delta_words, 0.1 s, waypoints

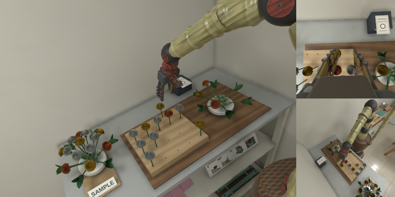R -23 571 797, -19 92 33, 86 0 50, 55. Base. Camera 761, -12 59 80, 98 20 0

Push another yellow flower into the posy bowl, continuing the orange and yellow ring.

R left 30 down 10 near 15 tipaway 1 tipleft 1 B501499500
